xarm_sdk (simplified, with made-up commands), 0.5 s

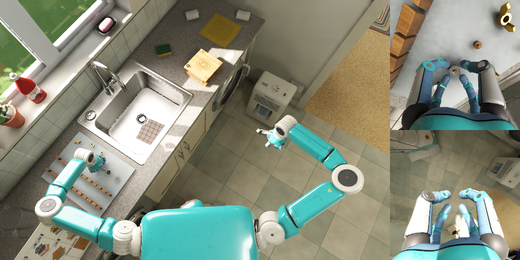R 419 -379 230, 0 0 -100, 50 -86 0, 26, tips 0 -20 123, 20 0 123, 0 20 123, -20 0 123. L 405 523 31, 1 1 -100, 67 74 1, 30, tips 0 22 123, 22 0 123, 0 -22 123, -22 0 123. Base. Camera 47 -17 1438, 36 0 -93, -6 -100 -3
right.set_servo_cartesian([418.6, -379.4, 230.2, -180.0, -0.3, 30.3])
right.set_gripper_position(178)
right.move_thumb(0.0, -20.1, 123.0)
right.move_index(19.8, 0.0, 122.9)
right.move_middle(0.0, 19.7, 122.8)
right.move_ring(-19.6, 0.0, 122.8)
left.set_servo_cartesian([404.7, 522.9, 30.9, 179.3, 0.0, 137.6])
left.set_gripper_position(204)
left.move_thumb(0.0, 21.8, 123.0)
left.move_index(22.1, 0.0, 122.9)
left.move_middle(0.0, -21.9, 122.9)
left.move_ring(-21.7, 0.0, 122.7)
base.move(0.0, 0.0, 0.0)

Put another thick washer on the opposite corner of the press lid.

right.set_servo_cartesian([418.8, -379.4, 230.1, -180.0, -0.3, 30.3])
right.set_gripper_position(179)
right.move_thumb(0.0, -20.0, 122.6)
right.move_index(20.0, 0.0, 123.0)
right.move_middle(0.0, 20.0, 122.9)
right.move_ring(-19.8, 0.0, 122.9)
left.set_servo_cartesian([404.9, 523.0, 31.2, 179.3, 0.0, 137.6])
left.set_gripper_position(130)
left.move_thumb(0.0, 14.7, 123.1)
left.move_index(15.8, 0.0, 123.0)
left.move_middle(0.0, -16.1, 123.0)
left.move_ring(-16.4, 0.0, 122.8)
